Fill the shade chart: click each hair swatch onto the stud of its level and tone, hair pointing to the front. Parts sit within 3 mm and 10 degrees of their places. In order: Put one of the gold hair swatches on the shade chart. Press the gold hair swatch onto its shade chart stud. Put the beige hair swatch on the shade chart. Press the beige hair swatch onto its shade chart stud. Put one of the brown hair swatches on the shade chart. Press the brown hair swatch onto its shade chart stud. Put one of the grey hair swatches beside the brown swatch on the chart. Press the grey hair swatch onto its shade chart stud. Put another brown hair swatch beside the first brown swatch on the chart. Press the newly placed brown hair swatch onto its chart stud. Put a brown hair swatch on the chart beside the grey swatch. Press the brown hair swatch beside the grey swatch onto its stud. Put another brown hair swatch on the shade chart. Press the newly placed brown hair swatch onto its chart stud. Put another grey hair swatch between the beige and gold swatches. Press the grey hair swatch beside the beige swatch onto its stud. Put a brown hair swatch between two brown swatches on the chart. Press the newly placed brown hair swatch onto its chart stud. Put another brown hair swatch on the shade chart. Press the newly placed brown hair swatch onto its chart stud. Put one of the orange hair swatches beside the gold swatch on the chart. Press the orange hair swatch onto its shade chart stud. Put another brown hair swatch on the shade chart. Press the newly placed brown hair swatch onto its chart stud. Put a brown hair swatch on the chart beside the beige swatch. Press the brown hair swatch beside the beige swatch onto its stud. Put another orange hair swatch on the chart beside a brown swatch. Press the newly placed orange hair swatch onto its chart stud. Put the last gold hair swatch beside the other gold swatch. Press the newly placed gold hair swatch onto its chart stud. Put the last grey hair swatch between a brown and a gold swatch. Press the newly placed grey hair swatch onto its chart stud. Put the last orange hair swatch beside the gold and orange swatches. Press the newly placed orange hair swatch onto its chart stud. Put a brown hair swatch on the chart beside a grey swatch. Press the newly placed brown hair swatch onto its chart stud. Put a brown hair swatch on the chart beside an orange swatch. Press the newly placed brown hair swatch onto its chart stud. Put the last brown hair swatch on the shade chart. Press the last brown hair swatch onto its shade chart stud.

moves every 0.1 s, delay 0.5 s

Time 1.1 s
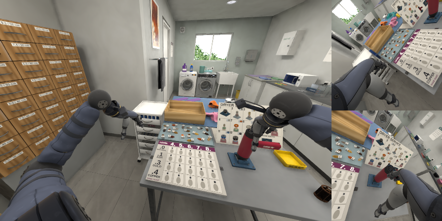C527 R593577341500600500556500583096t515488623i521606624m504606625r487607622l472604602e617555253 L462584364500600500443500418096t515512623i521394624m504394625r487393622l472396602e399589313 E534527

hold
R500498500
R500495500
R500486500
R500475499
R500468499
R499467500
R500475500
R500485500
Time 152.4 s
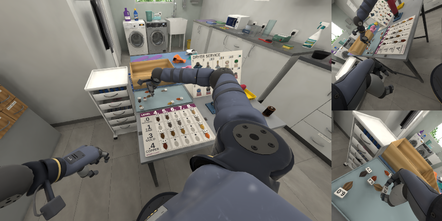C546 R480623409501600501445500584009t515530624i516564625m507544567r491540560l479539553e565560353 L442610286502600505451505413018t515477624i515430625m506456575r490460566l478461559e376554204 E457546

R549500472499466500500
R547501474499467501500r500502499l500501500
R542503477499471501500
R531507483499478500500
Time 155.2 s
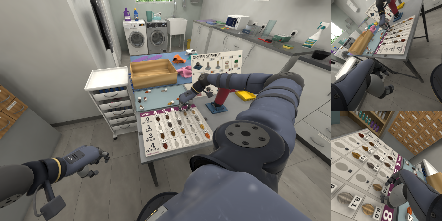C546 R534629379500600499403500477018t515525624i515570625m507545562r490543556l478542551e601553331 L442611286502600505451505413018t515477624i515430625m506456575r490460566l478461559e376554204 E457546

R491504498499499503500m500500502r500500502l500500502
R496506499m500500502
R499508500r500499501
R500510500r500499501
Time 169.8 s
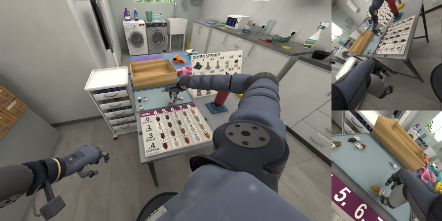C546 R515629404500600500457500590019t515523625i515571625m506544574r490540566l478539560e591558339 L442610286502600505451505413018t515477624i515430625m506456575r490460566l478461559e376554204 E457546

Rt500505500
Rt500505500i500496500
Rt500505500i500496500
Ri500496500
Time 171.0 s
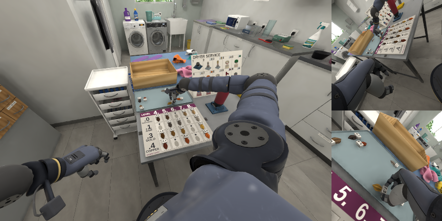C546 R515632404500600500457500590010t515530624i515566625m506544573r490540565l479539559e590559340 L442610286502600505451505413018t515477624i515430625m506456575r490460566l478461559e376554204 E457546

R511482477500483500500
R515488467500476500500m500500497r500501497l500501498
R519495459499471500500
R522499455499467500500m500500497r500501498l500501498e525488472
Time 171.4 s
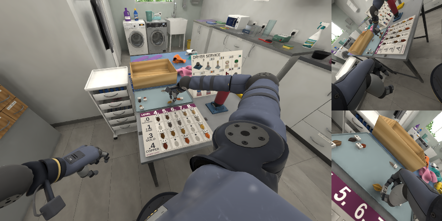C546 R516629403500600500456499590009t516531624i515565625m506544569r490540561l479540556e591558339 L442610286502600505451505413018t515477624i515430625m506456575r490460566l478461559e376553204 E457546

R523501454500465500500e522490471
R522500454500465500500m500501498r499501498l500501498e520493472
R522501452499465500500
R521500451499464501500
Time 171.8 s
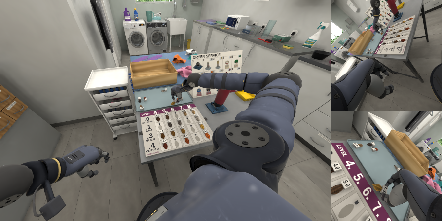C546 R521622392500600500432500573009t516531624i515565625m506544566r490541559l479541554e600553332 L442610286502600505451505413018t515477624i515430625m506456575r490460566l478461559e376554204 E457546

R521501455499467500500
R519503461499471500500
R514507470499478500500
R509511481499486500500
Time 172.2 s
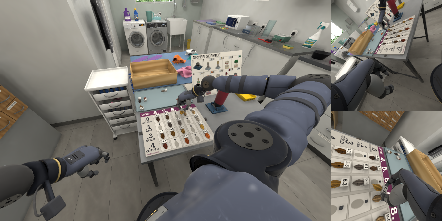C546 R531623372501600501405500530009t516531624i515565625m506544563r490542557l478542551e610549319 L442611286502600505451505413018t515477624i515430625m506456575r490460566l478461559e376554204 E457546

R504512490499492499500
R502510496
R501506499
R500502500499500500500
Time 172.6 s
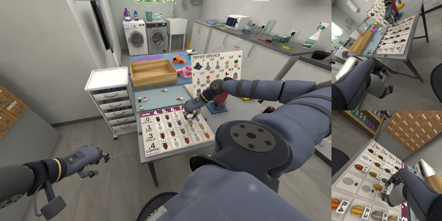C546 R539623354500600501401500484009t516531624i515565625m506545563r490542556l478542551e615548309 L442611286502600505451505413018t515477624i515430625m506456575r490460566l478461559e376554204 E457546

hold
hold
R500503501500503501500
R501505501500506501500
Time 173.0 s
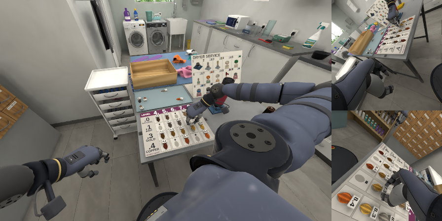C546 R541628350500600500403500475009t516531624i515565625m506545563r490542556l478542551e615548309 L442611286502600505451505413018t515477624i515430625m506456575r490460566l478461559e376554204 E457546

R501506500
R500506499t500507498i501492498r500501500
R500504500t500502500i500497500
R500503500t500499500i500501500r500499500
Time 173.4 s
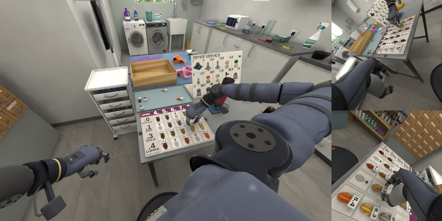C546 R541628350500600500403500475009t516531624i515565625m506545563r490542556l478542551e615548310 L442611286502600505451505413018t515477624i515430625m506456575r490460566l478461559e376554204 E457546

R500502500t500498500i500502500r500499500
Rt500497500i500504500
R500500500i500503500
R500498500t500496500m500500501r500500501l500500501
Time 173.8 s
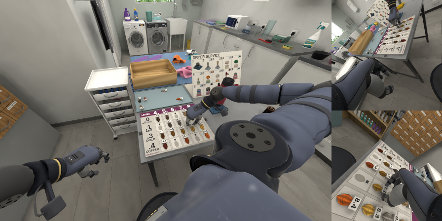C546 R541631350499600500402499480009t515531624i515565625m506545563r490542556l478542551e615548309 L442611286502600505451505413018t515477624i515430625m506456575r490460566l478461559e376554204 E457546

R500493500500501500500m500499505r500499502l500498504
R500489499t500497500m500498507r500499506l500499503
R499488499m500498508r500499505l501498505
R497490499500499501500m500500503l500500503
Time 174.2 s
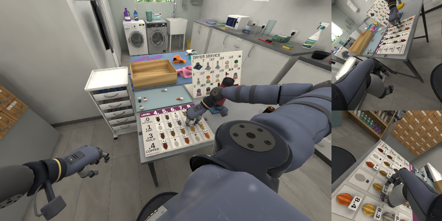C546 R541631350499600500402499480014t515528624i515568625m506545563r490542556l478542551e615548310 L442611286502600505451505413018t515477624i515430625m506456575r490460566l478461559e376554204 E457546

R492495498499497503500t500499500i500501500m500500502r500500502l500500503
R487498497499496504500m500500502r500500502l500500502
R488501497500497504500m500500502r500500502
R491504497500498503500m500500502r500500502
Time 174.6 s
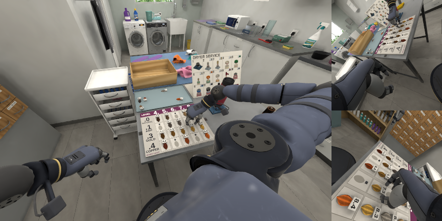C546 R541628350499600500402499480017t515525624i515570625m506543569r490540560l478541554e616548308 L442611286502600505451505413018t515477624i515430625m506456575r490460566l478461559e376554204 E457546

R495506498m500501502r500500502l501500501
R499507499r500500502
R500508500
R501511500l500499501
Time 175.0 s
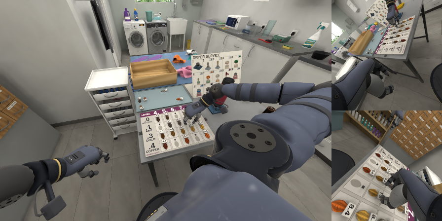C546 R538626349496600499403496477018t515524624i515571625m507543572r490540563l478540557e615548309 L442611286502600505451505413018t515477624i515430625m506456575r490460566l478461559e376554204 E457546

R501514500t500500501
R500515500
R500515500t500499502
hold
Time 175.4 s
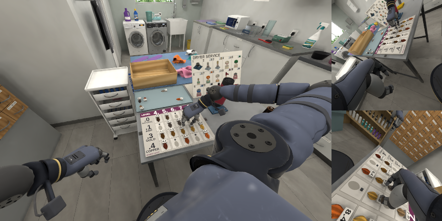C546 R535628348493600499403493475019t515524624i515571625m507543574r490540565l479540559e615549311 L442611286502600505451505413018t515477624i515430625m506456575r490460566l478461559e376554204 E457546

hold
R500510500t499498502
R500505500
R501501500
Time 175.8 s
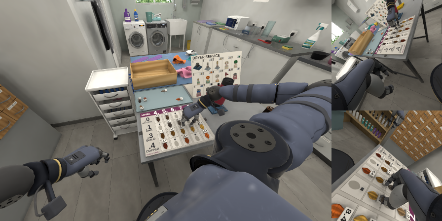C546 R535628349495600500403495476018t515524623i515571625m507543574r490540566l478539560e614549313 L442611287502600505451505413018t515477624i515430625m506456575r490460566l478461559e376554205 E457546

R501497500
R500494500t499497500
R500490501t500499499
R498489506500504501500t500500499e502504496 L500500500
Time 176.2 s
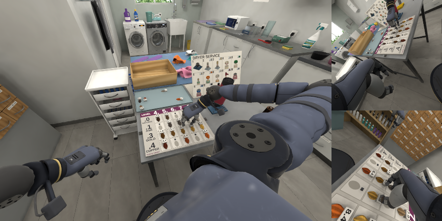C546 R535628349495600500403495476018t515524624i515571625m507543574r490540566l478539560e614549313 L442611287502600505451505413018t515477624i515430625m506456575r490460566l478461559e376554205 E457546

R495490515500508500500t500501499e499503502
R491494528500514499500e495501510
R486499540500520499500
R482501550500526499500
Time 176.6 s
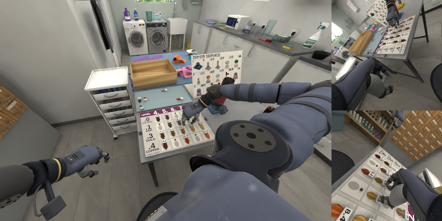C546 R535626348494600499403493475020t515522625i515571625m507543574r490540566l478539560e615548310 L442611286502600505451505413018t515477624i515430625m506456575r490460566l478461559e376554204 E457546

R480500556500529499500
R479500559500530499500
R478500560501531499500
R478500560501531499500
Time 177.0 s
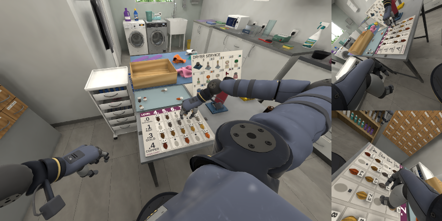C546 R532622358494600499401494491019t515523624i515571625m507543574r490540566l478539560e614548312 L442610286502600505451505413018t515477624i515430625m506456575r490460566l478461559e376553204 E457546

R478500560500531499500
R479499560500531498500e465512532
R479499561500532498500e460510532
R479500561501532499500e453510532
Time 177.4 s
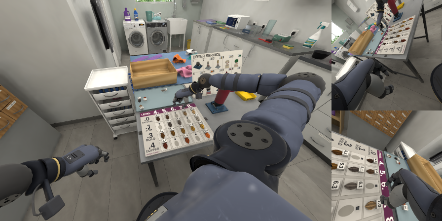C546 R524622382496600501406496534019t515523624i515571625m507543574r490540566l478539560e607550324 L442610286502600505451505413018t515477624i515430625m506456575r490460566l478461559e376553204 E457546

R479500560501530499500e449509529
R482501554500527498500e446510525
R485502546500524498500e447510520
R489508532500518499500e457508513 L500500499
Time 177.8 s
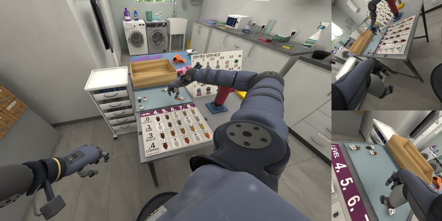C546 R514623408498600501431498573019t515523624i515571625m507543574r490540566l478539560e593557338 L442610286501600505451505413018t515477624i515430625m506456575r490460566l478461559e376554204 E457546

R493511520501511499500e471506507
R498511510501505499500
R500508504501502500500
hold
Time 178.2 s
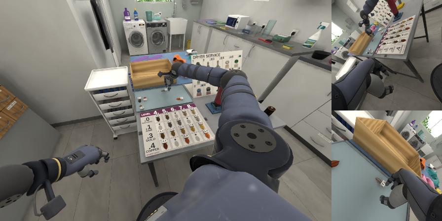C546 R506623433500600500468500595019t515523624i515571625m507543574r490540566l478539560e571561350 L442611286502600505451505413018t515477624i515430625m506456575r490460566l478461559e376554204 E457546

R500502500
hold
hold
R500505499
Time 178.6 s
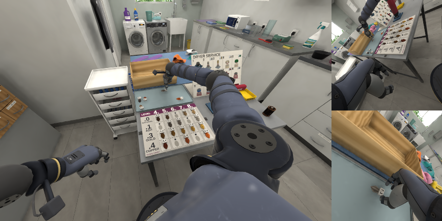C546 R504627440500600500482500598019t515523624i515571625m507543574r490540566l478539560e558563354 L443610286502600505451505413018t515477624i515430625m506456575r490460566l478461559e376553204 E457546

R500510499
R499511499
R499510499
R500506500
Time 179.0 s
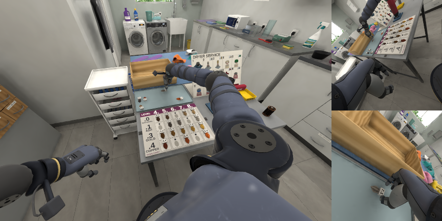C546 R503628441500600500482500598019t515523624i515571625m507543574r490540566l478539560e557564354 L442610286502600505451505413018t515477624i515430625m506456575r490460566l478461559e376553204 E457546

Rt500504500i500497500
Ri500496500
R500498499t500504500
Rt500504500i500496500
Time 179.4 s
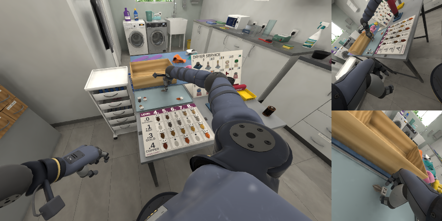C546 R503631440500600500482500598019t515523624i515571625m507543574r490540566l478539560e557565354 L442610286502600505451505413018t515477624i515430625m506456575r490460566l478461559e376553204 E457546

R500498500t500504500i500496500
R500494500t500504500
R501488499500499500500t500499500i500501500
R503482493500495500500t500503499i500496499m500500499l501500499
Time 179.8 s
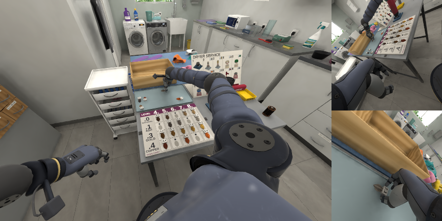C546 R503633440500600500482500598016t515526624i515569625m507543574r490540566l478539560e556566354 L442610286502600505451505413018t515477624i515430625m506456575r490460566l478461559e376553204 E457546

R506479485500491500500t501508498i501492498m500500497r500500497l501500498
R513482473500484500500t501511497i501489497l501500497
R518488462500476500500m500500497r500500497
R522495452500470500500t501511497i502490497m500500497r500500497l501500497
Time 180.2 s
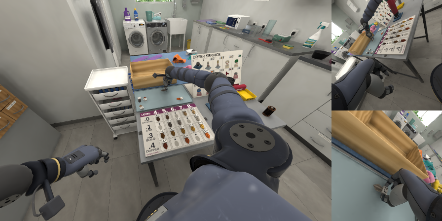C546 R503631440500600500482500598011t515529624i515566625m507543574r490540566l478539560e557565354 L442610286502600505451505413018t515477624i515430625m506456575r490460566l478461559e376553204 E457546

R525499445499466500500m500500497r500500497
R526500442499464500500m500500497l501501498
R525500442499463501500m500500497r500500497l500500498
R525500442499463501500
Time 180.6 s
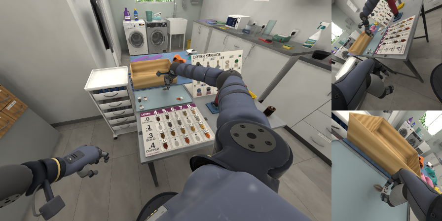C546 R506623434500600501468500595009t515530624i515565625m507544572r490540564l479539558e568562352 L443610286502600505451505413018t515477624i515430625m506456575r490460566l478461559e376553204 E457546

R526500442499464500500m500500497r500501497l500500498
R526501442499464500500
R525501443499464500500m500500497
R523502449499467500500m500501498r500501499l500501499e517495480
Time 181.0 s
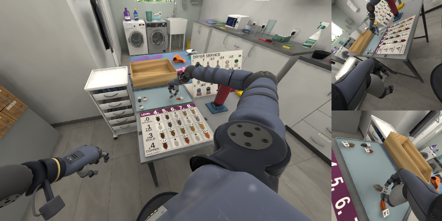C546 R518622408501600501423500564009t515530624i516564625m507544568r490540560l479540555e590557340 L442610286502600505451505413018t515477624i515430625m506456575r490460566l478461559e376553204 E457546

R520504457498472500500
R514509469498480500500
R509513480499487500500r499501499l500501499
R504512490
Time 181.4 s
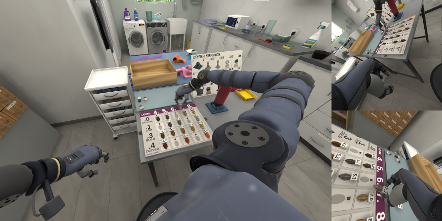C546 R529622383500600502401500515009t515530624i516564625m507544565r490541558l479540552e603551328 L442610286502600505451505413018t515477624i515430625m506456575r490460566l478461559e376553204 E457546

R502509497499498500500
R500505500
R500502500
hold
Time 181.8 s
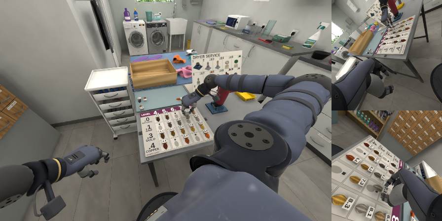C546 R536625366500600501402500478009t515530624i516564625m507545563r490541557l479541552e609550320 L442611286502600505451505413018t515477624i515430625m506456575r490460566l478461559e376554204 E457546

R500500500
hold
R500500500498501499500
R500500500496502499500
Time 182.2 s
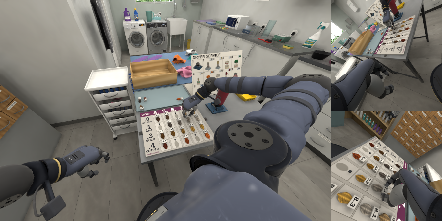C546 R537628364500600500403500474009t515530624i516564625m507545563r490542556l478541551e609550321 L442611286502600505451505413018t515477624i515430625m506456575r490460566l478461559e376554204 E457546

R500500501495502499500
R501501501495502499500
R500502500
R500503499
R500504499
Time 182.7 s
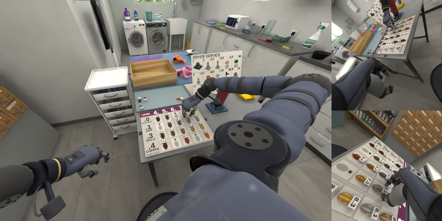C546 R537628364500600498403500476009t515530624i516564625m507545563r490542556l478541551e609550321 L442611286502600505451505413018t515477624i515430625m506456575r490460566l478461559e376554204 E457546

R500505500t501508498i501493498r500501500
R500504500t500503499i500498499
R500503500t500499500i500501500r500499500
Rt500498500i500502500r500499500
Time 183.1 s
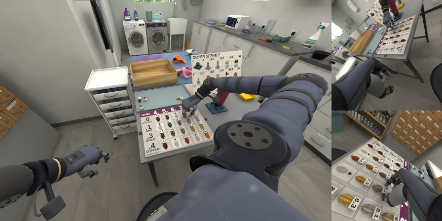C546 R537629364501600492403499478009t515530624i516564625m507545563r490542556l478541551e607550323 L442611286502600505451505413018t515477624i515430625m506456575r490460566l478461559e376554204 E457546

Rt500497500i500503500
R500500500t500497500i500503500
R500498500t500497500m500500501l500500501
R500493500t500497500m500499505r500498503l501498502
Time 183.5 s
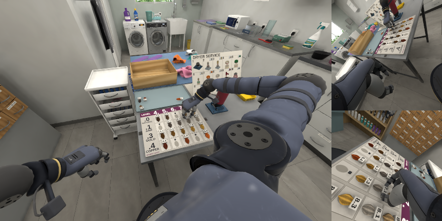C546 R537631364501600492403499478010t515530624i516565625m507545563r490543556l478541551e607551323 L442611286502600505451505413018t515477624i515430625m506456575r490460566l478461559e376554204 E457546

R500489500t500497500m500498507r500499506l501498505
R499488499500500501500i499501500m500499507l500499503
R496490499501499502500m499500506r500500503l500500503
R492495498503499503500r500500502l500501503
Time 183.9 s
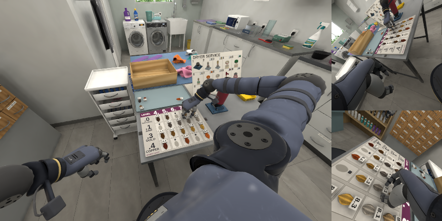C546 R537631364501600492403499478015t515527624i516568625m507545563r490542556l478541551e607551323 L442611286502600505451505413018t515477624i515430625m506456575r490460566l478461559e376554204 E457546

R488499497504499504500r500500502
R488502496503499504500m500500502r500500502l500500502
R491503497503499504500r500500502l500500501
R496506498r500500502l500500501
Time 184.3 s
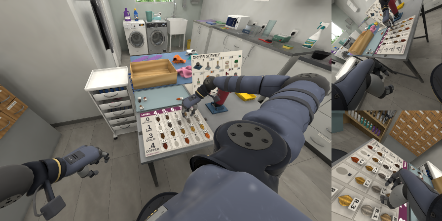C546 R537627364501600493403499478017t515524624i515569625m507543570r490540561l479539555e608550322 L442611286502600505451505413018t515477624i515430625m506456575r490460566l478461559e376554204 E457546

R499508500r500500502l501500501
R500509500
R500512500t500500501i500500501
R500515500l500499501
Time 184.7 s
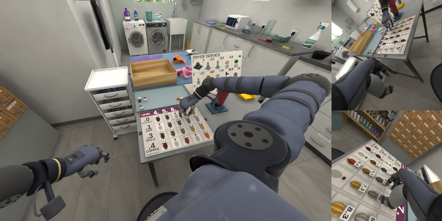C546 R532626363495600498403494476018t515523624i515570625m506543574r490540564l478540558e608550322 L442611286502600505451505413018t515477624i515430625m506456575r490460566l478461559e376554204 E457546

R500516500
R501516500i500499500
hold
R500516500
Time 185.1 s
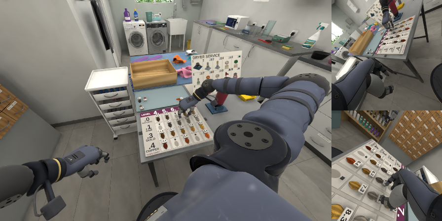C546 R531628364494600500403494475018t515523624i515570625m506543574r490540566l479540559e608550323 L442611287502600505451505413018t515477624i515430625m506456575r490460566l478461559e376554205 E457546

hold
R500515500t499498502
R500511500
R500506500
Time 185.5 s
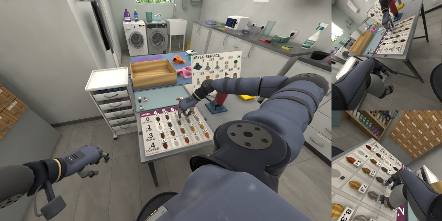C546 R531628364495600500403495476018t515524624i515571626m506543574r490540566l479539560e608550324 L442611287502600505451506413018t515477624i515430625m506456575r490460566l478461559e376554205 E457546

R500502500
R500498500
R501494500
R501490501500501501500
R500489503500504501500t500500499
